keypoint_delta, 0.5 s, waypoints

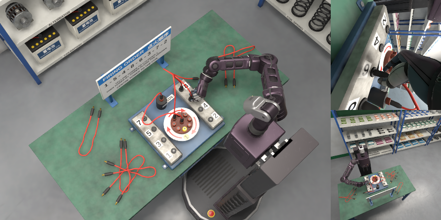R 152 1641 736, -70 71 -11, 19 3 -98, 11, tips 12 23 105, 13 55 106, 6 38 57, -8 35 50, -18 34 45. Base. Camera 1744, 1 93 38, 100 -1 0

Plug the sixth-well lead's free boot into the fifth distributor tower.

R576434517507499545491499535t500497500i499503500m499500504r500498506l500500505 B500500500
